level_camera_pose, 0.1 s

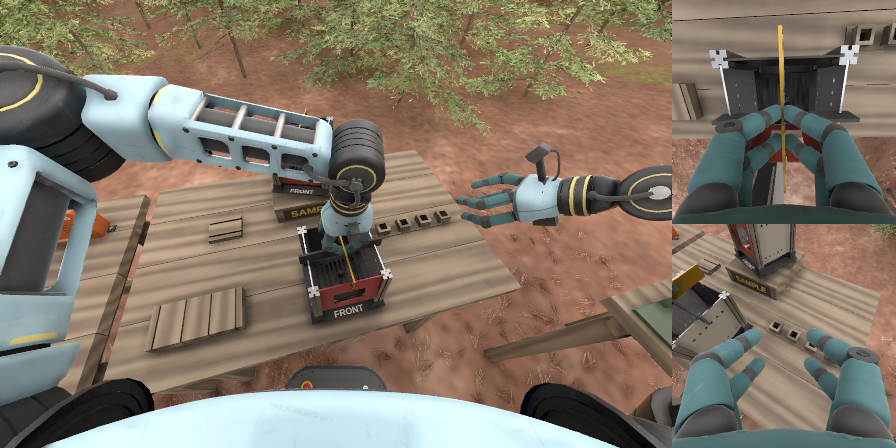R 282 341 316, -54 64 55, 71 0 70, 46, tips 19 -31 131, 19 31 131, -19 31 131, -19 -30 131. L 12 388 246, -6 99 10, 98 3 21, 0, tips 19 5 130, 19 -8 130, -19 -6 130, -19 6 130. Base. Camera 596, 0 80 60, 100 0 0
R571585329446564555571500570046t500500500i500500500m500500500r500500500 L503597311494599510598503521000t500500500i500500500m500500500r500500500 B500500500

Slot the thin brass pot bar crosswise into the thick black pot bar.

Rt500499500 L503601311t500476484i500536473m500537472r500467475
